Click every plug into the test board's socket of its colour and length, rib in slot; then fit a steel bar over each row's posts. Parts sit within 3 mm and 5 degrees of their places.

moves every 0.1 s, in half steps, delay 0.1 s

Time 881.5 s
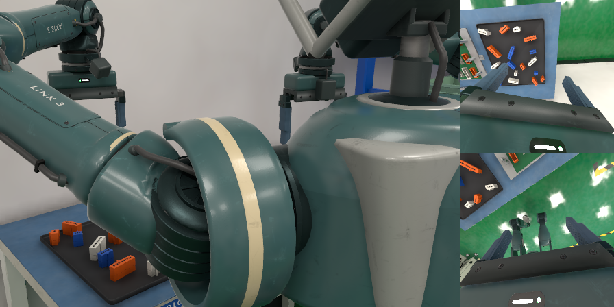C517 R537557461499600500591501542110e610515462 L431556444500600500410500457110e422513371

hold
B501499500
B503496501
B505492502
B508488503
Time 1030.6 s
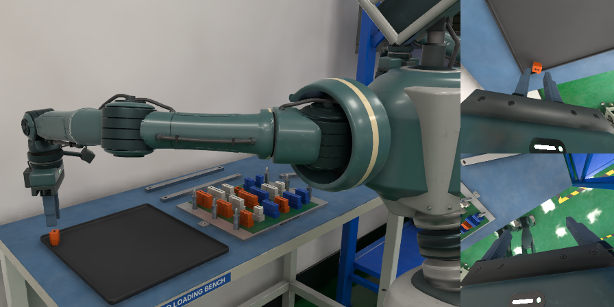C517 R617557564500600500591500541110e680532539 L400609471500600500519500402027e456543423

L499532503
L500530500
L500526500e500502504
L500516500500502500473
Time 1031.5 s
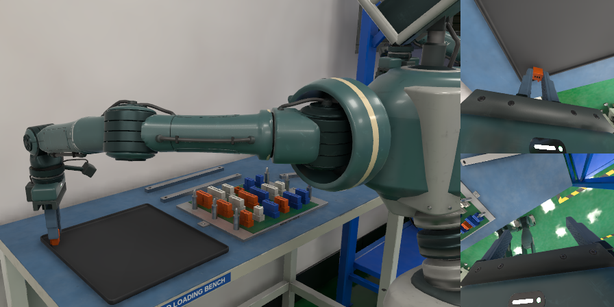C517 R617557564500600500591500541110e680532539 L400617471500600500517500401019e456545425

L501458502500498500500
L509434506500490500500
L520424513500480500500
L542440530500456500500
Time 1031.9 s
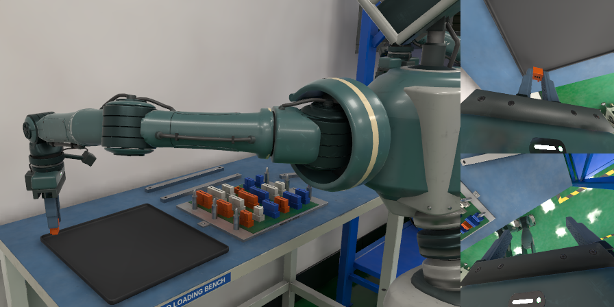C517 R617557564500600500591500541110e680532539 L400608472500600500520500402019e456542423

L566466546500434500500
L580486556499418498500
L587496561501410497500
L589500565502408499500e501488516
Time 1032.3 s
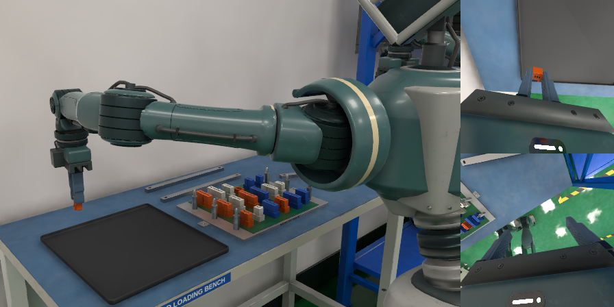C517 R617557564500600500591500541110e680532539 L413599481499600499561500421019e456537420

L589500565502406499500e501486525
L592500565501404497500e504484533
L592500565499404498500
L593500567500402500500
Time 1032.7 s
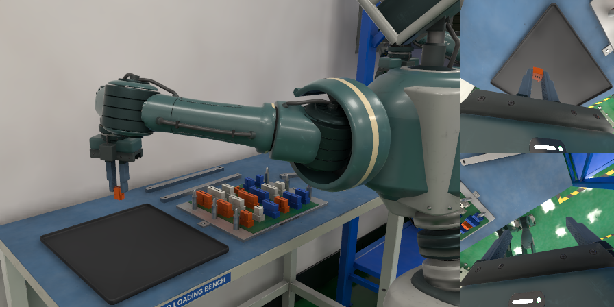C517 R617557564500600500591500541110e680532539 L433599496500600500598500480019e457534425

L594500569502402499500
L595500566502402499500
L595500566499402498500
L594500569499402498500
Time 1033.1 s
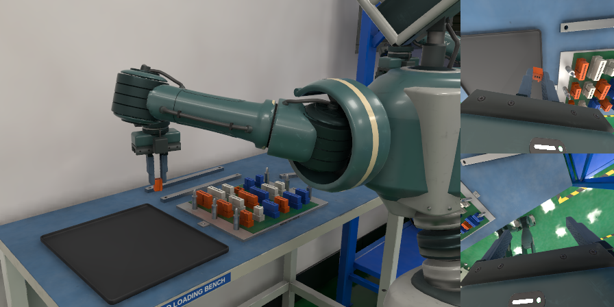C517 R617557564500600500591500541110e680532539 L454599511500600500586500551019e459532437

L594500569500402500500e529484574
L593500567502402499500e536480577
L593500567502402499500
L593500567500402500500
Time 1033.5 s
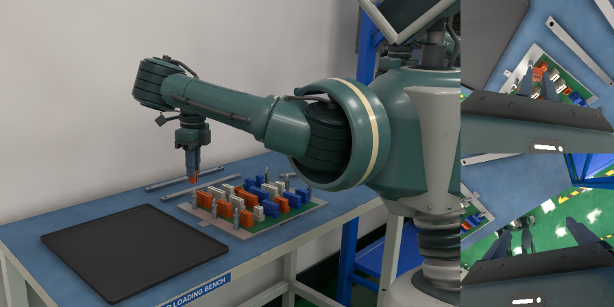C517 R617557564500600500591500541110e680532539 L475599526500600500529500596019e465528453

L593500567500402500500
L587504561502408499500
L578510553502420499500
L555520539499442498500
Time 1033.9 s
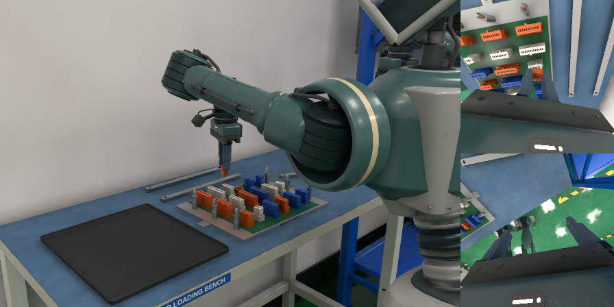C517 R617557564500600500591500541110e680532539 L495600540499600500458500591019e477527470

L530532522499466498500
L512534509502486499500
L504528502
L500516500500500500500
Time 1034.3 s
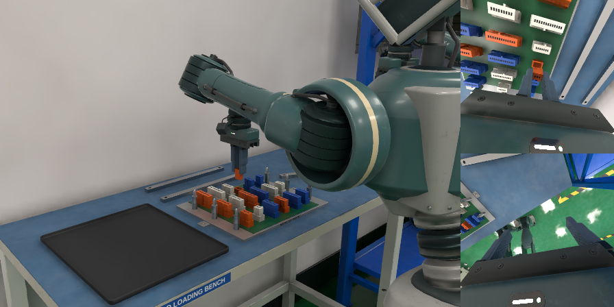C517 R617557564500600500591500541110e680532539 L503605546500600500433500574019e483530477

hold
L500500500
hold
hold
L500504500
